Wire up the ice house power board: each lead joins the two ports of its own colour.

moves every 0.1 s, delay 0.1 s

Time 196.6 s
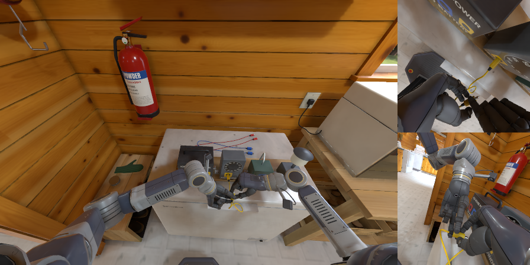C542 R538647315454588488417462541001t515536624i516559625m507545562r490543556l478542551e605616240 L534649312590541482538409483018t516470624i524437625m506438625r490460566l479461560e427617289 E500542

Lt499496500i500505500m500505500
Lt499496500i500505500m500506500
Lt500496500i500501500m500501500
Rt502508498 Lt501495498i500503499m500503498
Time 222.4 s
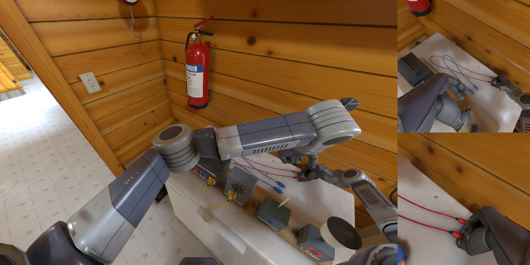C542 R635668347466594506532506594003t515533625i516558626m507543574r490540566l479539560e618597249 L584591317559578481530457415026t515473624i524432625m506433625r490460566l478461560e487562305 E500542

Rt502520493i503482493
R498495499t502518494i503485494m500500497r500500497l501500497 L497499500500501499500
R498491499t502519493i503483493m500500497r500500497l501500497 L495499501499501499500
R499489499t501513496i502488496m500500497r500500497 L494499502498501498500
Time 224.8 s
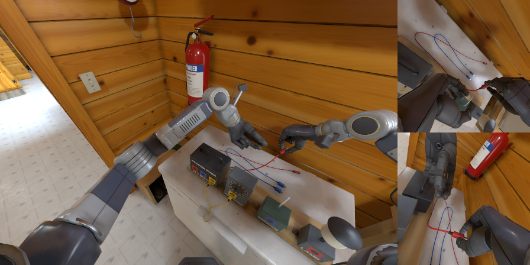C542 R581598338499600505451495587001t515534624i516557625m507545563r490543556l478542551e627559243 L555590336576531444495416446026t515473624i524432625m506433625r490460566l478461560e453584313 E500542

R467467493502486495500t501512496i502489496 L487500507491502492500
R472473494502489496500t501510497i502490497e496483517 L491499506492502493500
R479479496501492497500t501508498i501492497e497485513 L494498504492502494500
R487486497501495498500 L499498501491502494500
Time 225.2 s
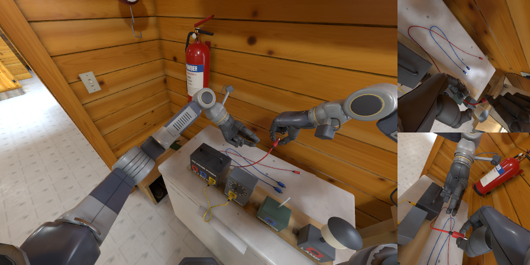C542 R568585336506599508435497576002t515535624i516557626m507545563r490543556l478542551e626551250 L550589339577515438483411458026t515473624i524432625m506433625r490460566l478461560e451589311 E500542

R493492498 L504497500491503493500
R497496498500499500500 L510496496492502493500
L514495493494501495500
L510497494
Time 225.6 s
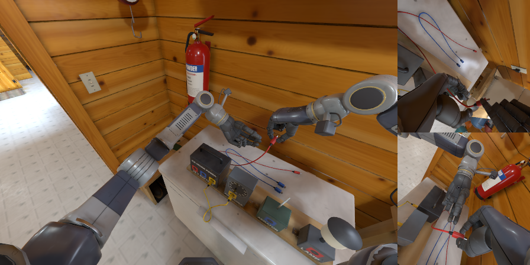C542 R566582336507599509432498573002t515534624i516557625m507545563r490543556l478542551e626549252 L553588338576499435473408471026t515473624i524432625m506433625r490460566l478461560e454590310 E500542

hold
hold
L498499498
hold
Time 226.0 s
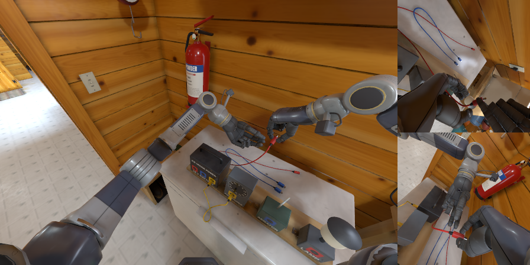C542 R565582336507599509432498573002t515534624i516557625m507545563r490543556l478542551e626549252 L555587338576497435473408472026t515473624i524432625m506433625r490460566l478461560e456590310 E500542

hold
hold
R499500499
R499500499
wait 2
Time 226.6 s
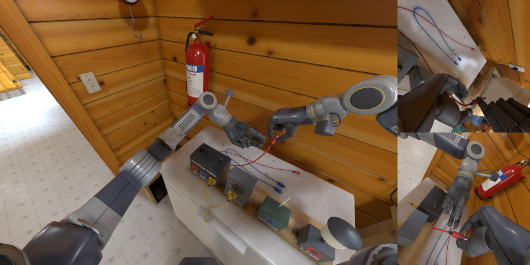C542 R566583336507599509432498573002t515534624i516557625m507545563r490543556l478542551e626549252 L555587338576498435473408472026t515473624i524432625m506433625r490460566l478461560e456590310 E500542

L504499497503499496500
L509499495505498493500e498508497
L510499494
R499499498 L509498494501499499500
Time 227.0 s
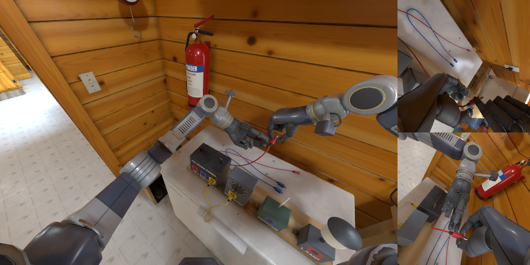C542 R566582336507599509432498573002t515534624i516557625m507545563r490543556l478542551e626549252 L558587337577496436468411467026t515473624i524432625m506433625r490460566l478461560e456592309 E500542

L508498494
L507498495
L503498497
hold
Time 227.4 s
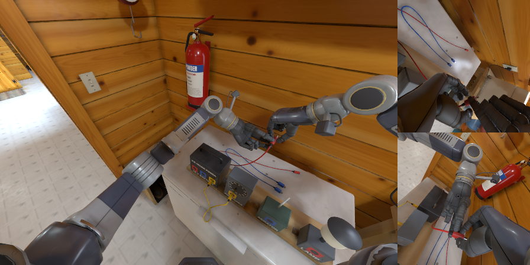C542 R566582336507599509432498573002t515534624i516557625m507545563r490543556l478542551e626549252 L562587335577496436468411467026t515473624i524432625m506433625r490460566l478461560e457592309 E500542

hold
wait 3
L498499498
hold
hold
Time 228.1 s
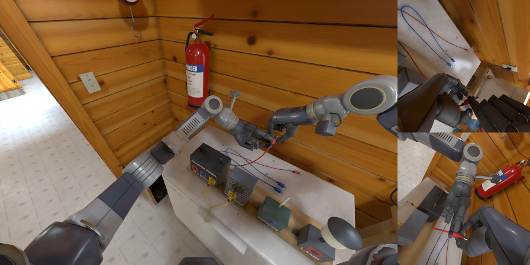C542 R566582336507599509432498573002t515534624i516557625m507545563r490543556l478542551e626549252 L562586335577496436468411467026t515473624i524432625m506433625r490460566l478461560e457592309 E500542

L499499499
Lt500497500i500505500m500503500
Lt500496500m500504500
Li500506500m500504501
Lt500497501i500506500m500504501
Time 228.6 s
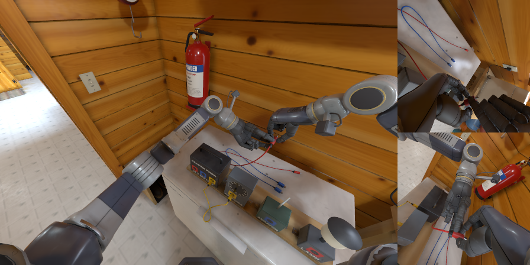C542 R566582336507599509432498573002t515534624i516557625m507545563r490543556l478542551e626549252 L562586335577496436468411467019t515471624i524437626m506436625r490460566l478461560e457592309 E500542

Lt500497500i500506500m500505500
Lt500496500i500500499m500506499
Lt500495500m500506500
Lm500505500
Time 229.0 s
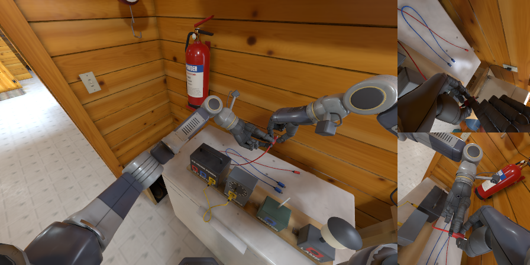C542 R566582336507599509432498573002t515534624i516557625m507545563r490543556l478542551e626549252 L562586335577496436468411467011t515467624i524440625m506442625r490460566l478461560e457592309 E500542

Lt500495500m500499500
Lt500495498i499502500m500504498
Lt501485494i499507498m499509495r500499498l501499498
Lt502478490i498511496m499515493r500500497
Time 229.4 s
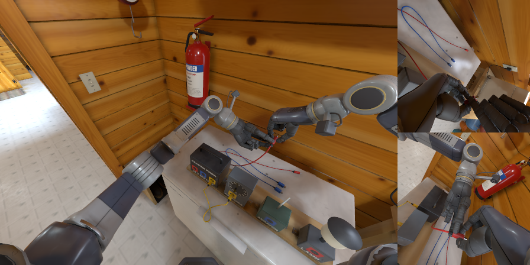C542 R566582336507599509432498573002t515534624i516557625m507545563r490543556l478542551e626549252 L562586335577496436468411467008t516463624i524439625m506442626r490460566l478461560e457592309 E500542

Lt501483493i499508497m499511494r500500497l501500497
Lt501486495i499506498m500509496r500500497l501500497
Lt500493498i499503500m500506498r500500497
Rt503512496 Lt500503502i500499501m500500501r500500497l500500498
